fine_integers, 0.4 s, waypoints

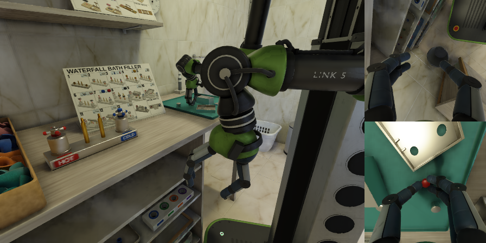R 363 -485 36, 1 1 -100, 41 91 1, 8, tips 0 -14 145, 12 11 146, -12 11 147. L 209 220 52, 38 0 -93, -93 0 -38, 60, tips 0 39 145, 12 -38 146, -12 -38 146. Base. Camera 193 521 314, 21 -91 -36, -98 -22 -2
36278,-48454,3625,6591,30666,128,839,0,-1448,14471,1151,1123,14593,-1152,1080,14651,20904,22008,5250,-20085,20154,-3956,5964,0,3893,14519,1152,-3782,14649,-1151,-3782,14649,0,0,0

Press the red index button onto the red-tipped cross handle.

43014,-35813,8430,654,31423,156,0,0,-981,14298,1151,728,14426,-1152,723,14513,20902,22005,5240,-20086,20156,-3947,6050,0,3928,14513,1151,-3862,14652,-1152,-3862,14652,1,0,0
